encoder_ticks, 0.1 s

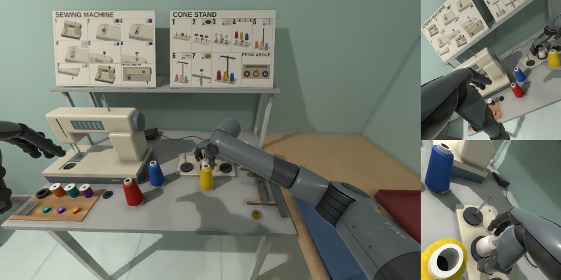R joints 59 34 -53 85 57 -62 16, 678 -13 49, -1 -1 -100, 77 64 -1, 62, tips 16 7 123, 27 86 125, 6 86 125, -13 40 67. L joints -9 83 58 127 -87 99 -145, 360 299 319, 6 -4 -100, -100 -7 -5, 96, tips 17 13 122, 29 -106 123, 6 -107 125, -18 -107 121. Torso joints 535. Base. Head -3 34. Camera 139 -5 529, 83 -4 -56, -5 -100 0
2724,2432,1449,3013,2694,1340,2232,62,16,7,123,27,86,125,6,86,125,-13,40,67,1947,2996,2705,3494,1058,3176,399,96,17,13,122,29,-106,123,6,-107,125,-18,-107,121,535,0,0,2048,2013,2435

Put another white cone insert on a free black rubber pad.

2757,2448,1459,3029,2724,1309,2240,62,16,7,123,27,85,125,6,86,125,-13,40,66,1947,2997,2706,3493,1059,3177,399,96,17,13,122,29,-106,123,6,-107,125,-18,-107,121,534,0,0,2048,2013,2435
